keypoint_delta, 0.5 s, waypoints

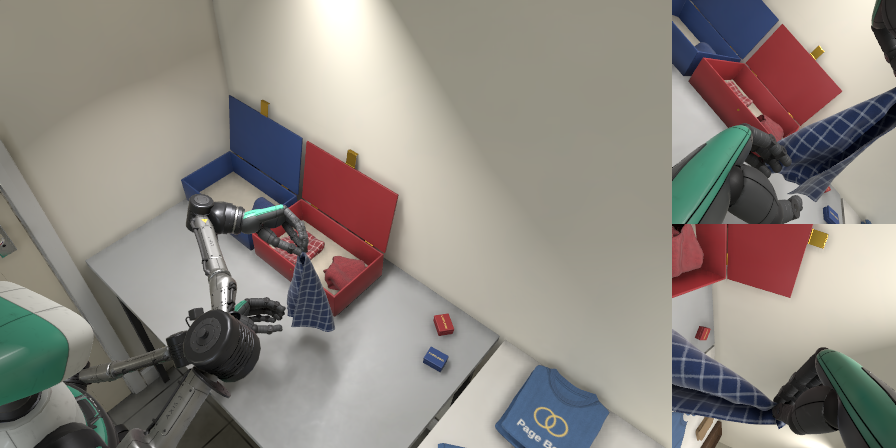R -84 842 724, 73 37 -57, 61 0 79, 0, tips 13 41 125, 17 52 126, 4 48 126, -12 47 122, -27 49 109. L -146 1027 671, 98 18 -4, -2 -11 -99, 36, tips 15 -21 124, 21 -72 126, 4 -73 125, -13 -73 122, -28 -75 109. Base. Camera 1205, -1 73 69, 100 1 0

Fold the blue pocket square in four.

Rt505525489i502484494m501493497r500501500l500500500 L500500500500499496500501505t500500500l500500500 B500500500
